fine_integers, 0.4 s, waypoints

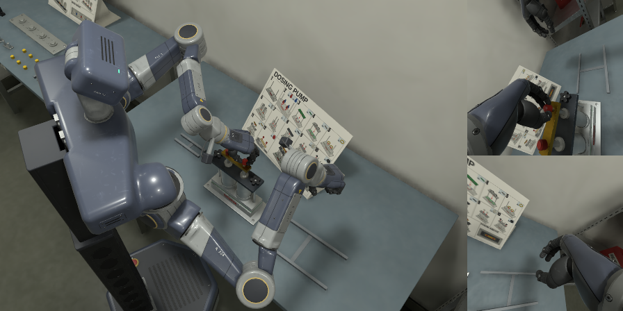R 518 -298 1168, 0 0 -100, 100 -1 0, 27, tips 15 26 124, 24 68 126, 6 68 125, -10 40 66, -21 40 59. L 388 -77 1122, 15 7 -99, -87 49 -10, 10, tips 13 -36 124, 23 -60 125, 5 -61 125, -10 -43 56, -22 -42 50. Base. Camera 20 -724 2123, 28 54 -79, 89 -46 0
51785,-29849,116805,-22301,-22128,-102,2671,1535,2594,12431,2382,6761,12575,600,6769,12530,-979,4005,6586,-2111,3951,5919,38825,-7680,112212,-15063,25715,-263,1016,1288,-3564,12390,2288,-6030,12462,547,-6129,12514,-977,-4336,5555,-2198,-4184,5038,0,0,0

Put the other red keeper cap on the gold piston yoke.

51828,-29872,116798,-22306,-22137,-107,2671,1520,2603,12471,2335,6757,12577,597,6775,12527,-987,4026,6545,-2086,3955,5923,38727,-7682,111713,-15059,25746,-149,0,1713,-4592,12107,2230,-5441,12286,599,-5464,12234,-986,-4358,5541,-2148,-4144,5061,-19,-5,-1
